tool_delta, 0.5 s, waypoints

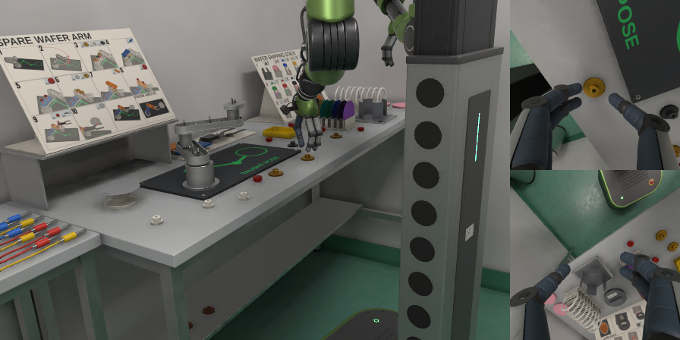R 499 165 1714, 1 100 1, -91 1 -42, 72, tips 0 -45 146, 12 44 147, -12 44 147. L 132 361 1373, 0 100 0, -43 0 90, 38, tips 0 28 145, 12 -27 147, -12 -27 147. Base. Camera 403, -2 30 95, 100 6 0

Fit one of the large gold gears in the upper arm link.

R500500500500500500501t500500500i500500500m500501500 L500500530500500500501t500500500i500500500m500500500 B500500500
